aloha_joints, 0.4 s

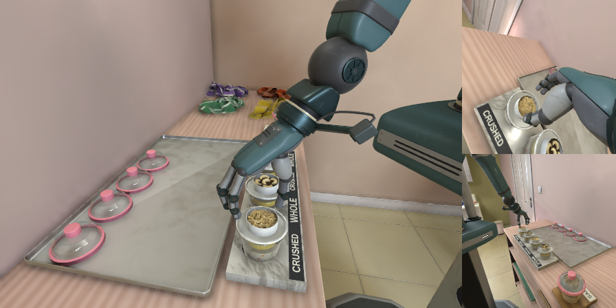R joints -86 23 132 -12 0, 75 465 116, 0 0 -100, 7 100 0, 60, tips 15 9 124, 21 84 126, 4 84 125. Torso joints 699. Base. Camera -215 596 375, 85 -25 -46, -30 -95 -2
[-1.506, 0.406, 2.297, -0.206, 0.001, 0.62, 0.015, 0.009, 0.124, 0.021, 0.084, 0.126, 0.004, 0.084, 0.125, 0.699, 0.000, 0.000, 0.000]

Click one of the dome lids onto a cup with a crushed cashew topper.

[-1.458, 0.541, 2.018, -0.061, -0.005, 0.48, 0.015, 0.016, 0.125, 0.021, 0.076, 0.126, 0.004, 0.076, 0.125, 0.699, 0.000, 0.000, 0.000]
